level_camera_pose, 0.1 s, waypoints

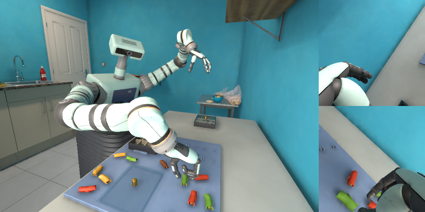R 72 277 356, 3 98 19, 98 0 -19, 10, tips 13 23 104, 13 55 105, 6 36 62. L 209 11 846, 0 100 0, -82 0 57, 81, tips 13 10 103, 18 -89 104, 3 -90 105. Camera 329, 0 24 97, 100 -2 0
R518569339503598519598500481010t500500500i500500500m500500500 L552503462500600500418500557081t500500500i500500500m500500500

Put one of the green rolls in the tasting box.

R518570339503598518598500481014t500496501i500503500m500500501
